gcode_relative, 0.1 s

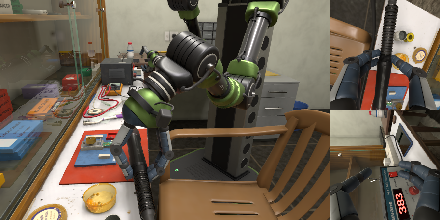R 200 -421 117, 0 -98 -20, -10 20 -97, 55, tips 0 -36 134, 12 36 136, -12 35 136. L 714 406 82, 27 15 -95, 91 -36 20, 20, tips 0 19 145, 12 -17 145, -12 -19 145. Base. Camera 891 711 348, -56 -74 -38, -80 60 2

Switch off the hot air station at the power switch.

T1 G91 G1 X0.0 Y0.0 Z0.0 A0.0 B0.0 C0.0 S54.9
T2 G91 G1 X0.1 Y0.3 Z-0.2 A0.0 B0.0 C0.0 S5.6
